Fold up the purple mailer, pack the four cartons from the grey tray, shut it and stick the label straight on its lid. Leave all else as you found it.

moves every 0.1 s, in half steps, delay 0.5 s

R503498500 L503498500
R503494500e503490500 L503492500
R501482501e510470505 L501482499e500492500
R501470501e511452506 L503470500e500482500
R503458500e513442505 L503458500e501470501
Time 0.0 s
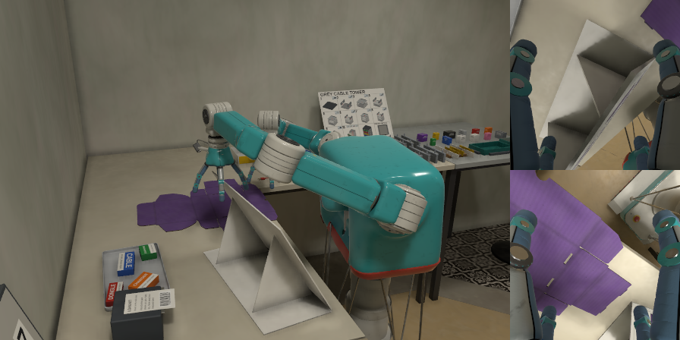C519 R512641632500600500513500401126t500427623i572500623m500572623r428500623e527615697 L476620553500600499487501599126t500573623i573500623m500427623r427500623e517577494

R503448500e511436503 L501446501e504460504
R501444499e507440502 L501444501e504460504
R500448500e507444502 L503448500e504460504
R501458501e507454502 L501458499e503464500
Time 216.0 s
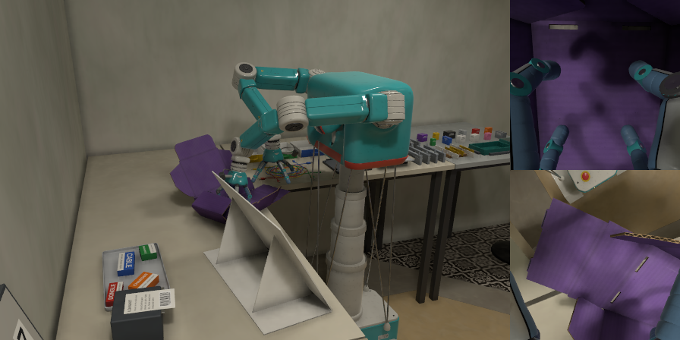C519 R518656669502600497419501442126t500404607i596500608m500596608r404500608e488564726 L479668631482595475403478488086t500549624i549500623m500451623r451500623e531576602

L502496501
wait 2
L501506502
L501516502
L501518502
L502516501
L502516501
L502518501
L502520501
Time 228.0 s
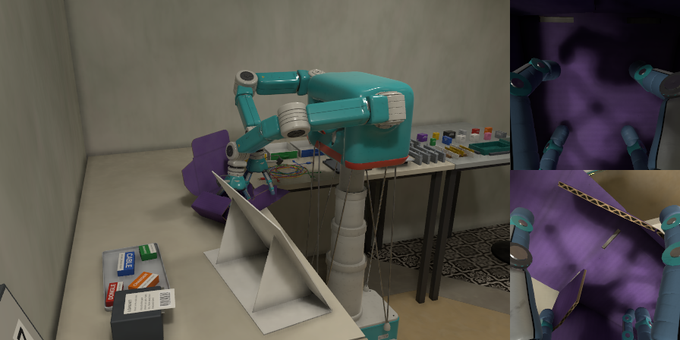C519 R502661657502600499432500426126t500425622i578500621m500575622r423500621e489572720 L479672631488598483402486486085t500550624i549500623m500451623r450500623e531581600

Lm500501501 B529500500
Ri495500502 Lm500508502r499500500 B521500500
Ri495500502 Lm500514503r499500501
Rr502500501 Lm500518503
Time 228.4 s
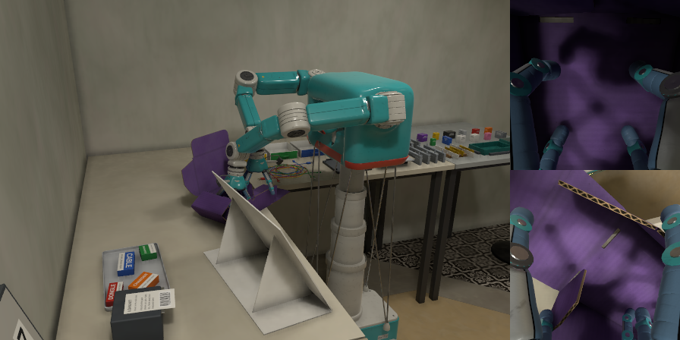C519 R501661656502600499432500426126t500425622i578500621m500575622r424500622e485572719 L478671631488598483402486486089t500550624i549500623m500447623r448500623e528581599

Rr502500501 Lm500520503r499500501
Ri497500501 Lm500522503
Lm500525502
Lm500527502r500500501
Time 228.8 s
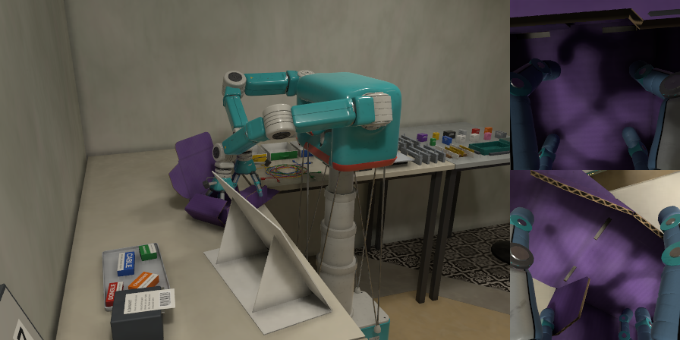C519 R490662653502600499432501426126t500425622i576500621m500575622r425500622e478572716 L467672628490598484402488486101t500550624i549500623m500435621r449500622e520581596

Lm500527501r501500501
Lm500526500
Ri499500501 Lm500523500
Lr501500501
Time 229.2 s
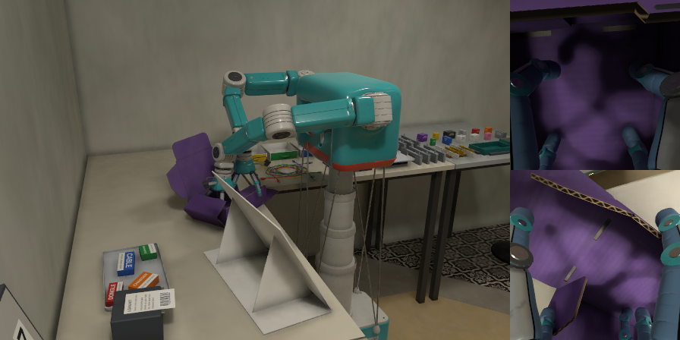C519 R490661653502600499432500426126t500425622i574500622m500575622r425500622e477572716 L467672628489598484402487486098t500550624i549500623m500438622r449500623e519581596

R499496502497498497500t500494496i506500497m500506496r495500496 L499498498499500498500m500497501
R502490509491496489500t500486490i516500490m500515490r484500489 Lm500486501r500500502
R502486517485494486500t500479484i527500480m500523485r472500480 Lm500484500
R501486525481494486500t500478483i528500476m500523483r469500473
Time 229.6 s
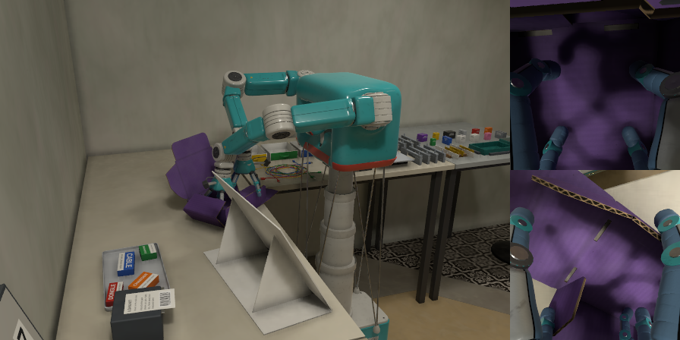C519 R490661653502600499432500426126t500425622i573500622m500575622r426500622e477572716 L467672628488598484402486486077t500550624i549500623m500460623r450500622e520581596

R498490529482492491500i516500486r477500476 L504500501m500492499
R496500530488490497500i505500495r494500494 Lm500496500
R492508529493490502500i499500501r501500501 Lm500498500
R489514524499492504500
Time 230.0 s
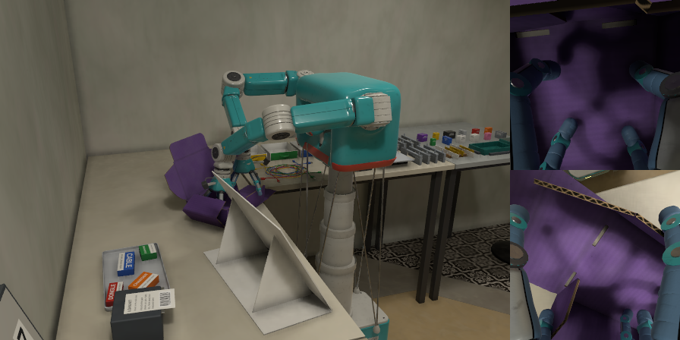C519 R490660654507600494434500425126t500416616i583500617m500583617r417500617e476572722 L467672628489598485402487486077t500550624i549500623m500459624r450500623e520581595

R488516520503494503500r500500499 Lr500500499
R488518513503496503500i501500499
R492516508501496504500r499500499
R495510503
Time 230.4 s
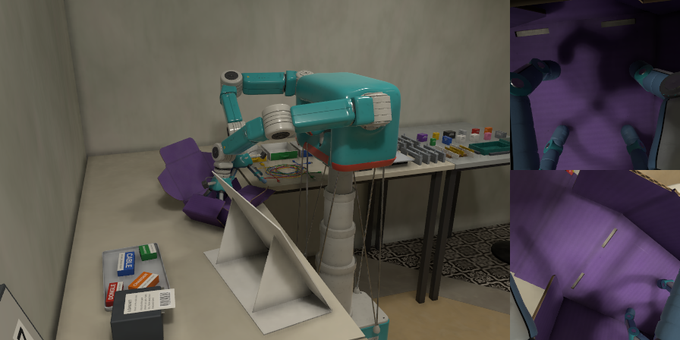C519 R489659660512598484439495421126t500398602i603500601m500602603r397500602e474573734 L467672628489598485402487486086t500550624i549500623m500450623r451500624e520581596

R496504501
hold
hold
Lm500499501
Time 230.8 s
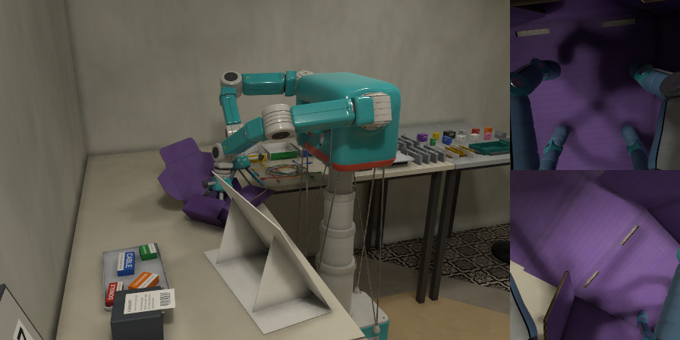C519 R486663664510598485442494419126t500398602i601500603m500602602r403500607e474575735 L467672628489598484402487486085t500550624i549500623m500451623r451500623e520581596

Lr499500501
hold
hold
R496496499500494500500 L502504501
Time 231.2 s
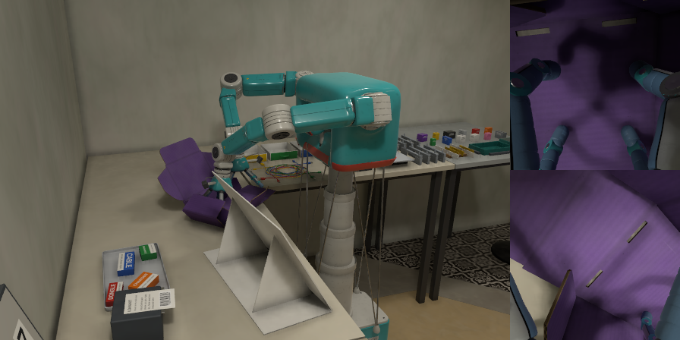C519 R485665664510598485443493418126t500397602i603500602m500602602r397500602e474576735 L467672628489598484402487486085t500550624i549500623m500451623r450500623e520581596

R493496496500490500500 Lm500498500
R503494490498492499500 L502506501
R514492485498494501500
R521490483497498503500
R524490482495500503500e501488482
R522492481493500502500e501492488
R519494484493500504500e501496488 Lr499500499
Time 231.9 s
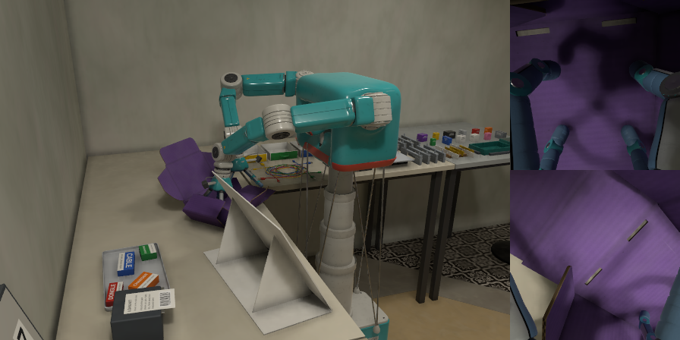C519 R484664663510598485447493416126t500397602i603500602m500602602r397500602e474576734 L467672628489598484402487486085t500550624i549500623m500451623r451500623e520581596

R515498490491498510500e502496494
R516506496489496516500r501500501 Lr499500500
R506508493488498522500
R502514494489500524500 Lr500500501
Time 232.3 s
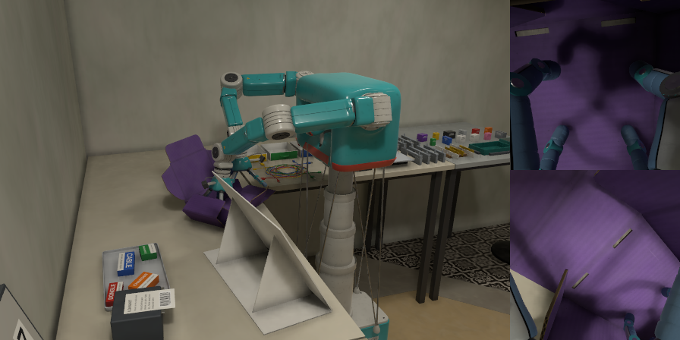C519 R489663659509598483448489415126t500397602i603500602m500602602r397500601e474574731 L467672628489598485402487486085t500550624i549500623m500451623r451500623e520581596

R495508488483500522500 Lm500498501
R495504486481500517500
R496498491487500511500r499500499
R498498493r499500499
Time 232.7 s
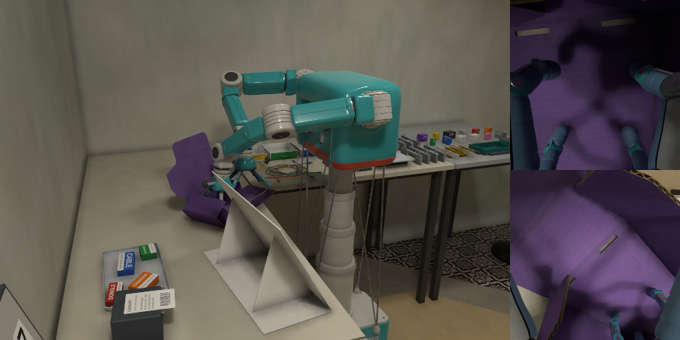C519 R492663657500597475451479416126t500397602i603500602m500602602r398500602e475574730 L467672628489598484402487486086t500550624i549500623m500450623r450500623e520581596

Rr499500499
R497496497
Rt500504503i496500504m500497503r504500504
R498494501t500513510i488500510m500488509r513500510
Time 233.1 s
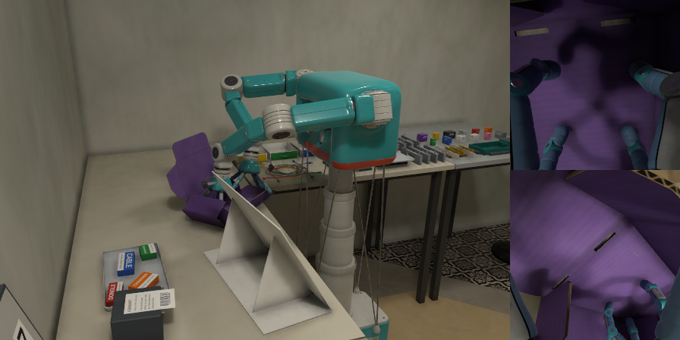C519 R491665655486593465454463420126t500397602i603500602m500602602r398500603e475579732 L467672628489598484402487486086t500550624i549500623m500450623r451500623e520581596

R499492504i488500509m500488509r513500510
R497490503499498502500t500511508i491500507m500488509r513500510
R496492501498500501500t500506505i504500497m500488509r513500509 Lr499500500
R494492500495502503500t500504503m500489507r512500508
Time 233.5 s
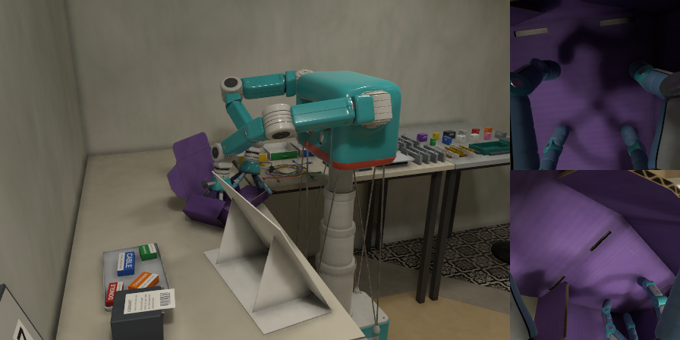C519 R491666655485592464453461421126t500398603i602500602m500602603r397500602e475580733 L467672628489598484402487486086t500550624i549500623m500450623r451500623e520581596

R494490500t500507505
R496490499497502503500t500507505m500493504r509500506
R496490499497502503500
R496492499497502503500t500505503r507500505 Lr498500500
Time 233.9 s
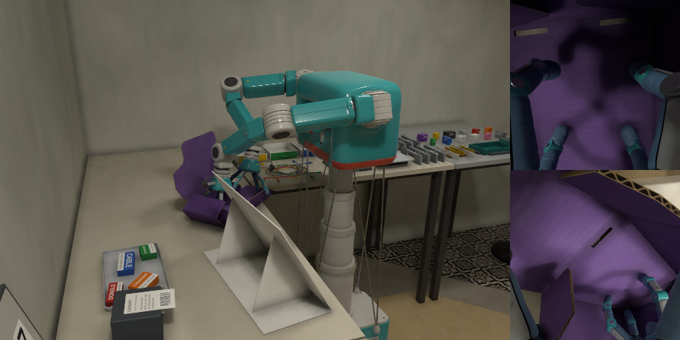C519 R490664656484592463453460422126t500412613i594500609m500588614r408500611e474579734 L467672628489598484402487486086t500550624i549500623m500450623r451500623e520581596

R496492499496502505500t500504502r508500504
R498492501496500505500t500502501i497500503m500495502
Rt500504501i493500506m500490504r511500505
R498496499499498504500t500507503i490500508m500488505r513500506
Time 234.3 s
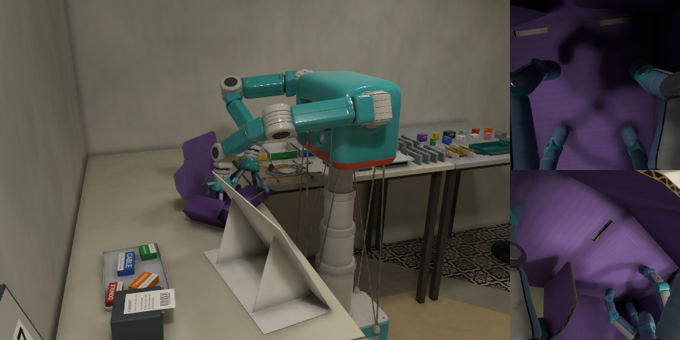C519 R489663656481590462451457424126t500419618i599500606m500579619r414500615e474580736 L467672628489598484402487486086t500550624i549500623m500450623r451500623e520581596

R498496499t500509504i488500509m500488505r515500507
Rt500498499i476500515m500507497r503500502
Ri474500515
Ri474500513
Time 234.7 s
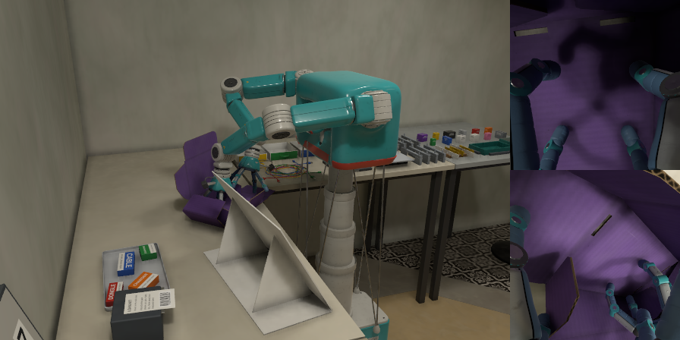C519 R489662657478589460451454426126t500423621i598500606m500573622r419500618e474581737 L467672628490598484402487486086t500550624i549500623m500450623r451500623e520581596

Rt500497499i480500508
hold
Ri491500503
R496500499499500502500i494500503 Lm500497500
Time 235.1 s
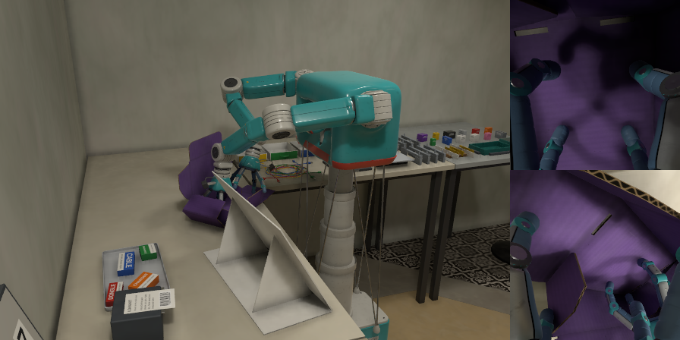C519 R489662657477588459451453426126t500426622i582500618m500571623r423500621e474581738 L467672628489598484402487486086t500550624i549500623m500451623r451500623e520581596

R496500501492500506500i495500502r504500502 Lr498500501
R498500501484500512500i497500502
R498500501481500516500i498500501r505500502
R498500501479500517500i499500501r505500502
R500500500479500517500i499500500r505500502 Lm500496500
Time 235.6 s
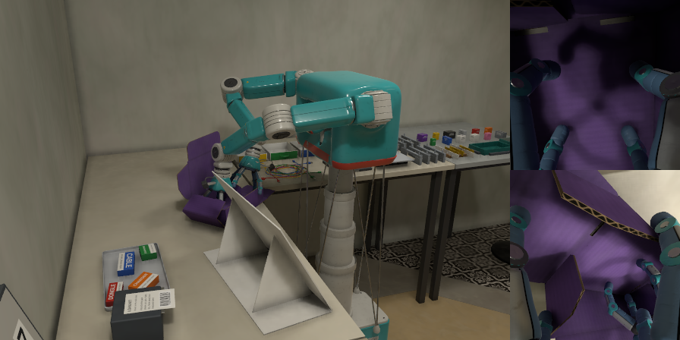C519 R489662657477588459451453426126t500423621i570500623m500576621r421500620e474581738 L467672628489598484402487486085t500550624i549500623m500451623r450500623e520581596

R498506499479500515500t500502501i501500500r504500502
R497510497483500510500t500504502i502500499
Ri502500499r503500501 Lr497500500
Rt500506503i502500499 L502506501500500500500
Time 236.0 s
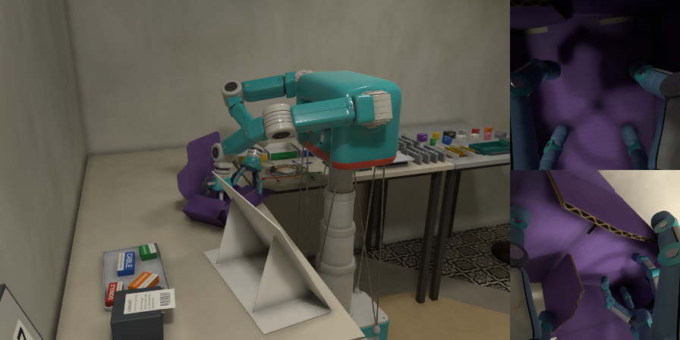C519 R489661657470580449455441433126t500422620i571500624m500576621r422500620e476588744 L467672628489598485402487486085t500550624i549500623m500451623r451500623e520581596

R495516495493500504500i501500499
Rt500507504i501500499
Rt500508504i501500499r502500501
R493514494r501500501 Lm500496501
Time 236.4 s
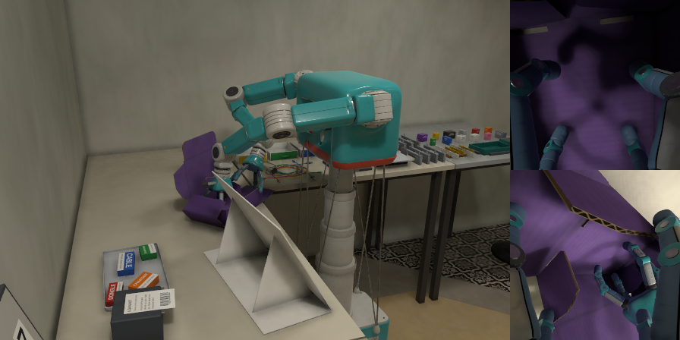C519 R489660657465574442459432439126t500420619i573500623m500576621r424500621e477592748 L467672628489598484402486486085t500550624i549500623m500451623r451500624e520581596

Rt500508504
Rt500509504
Rr501500500
Rt500509504 Lm500495500r497500499
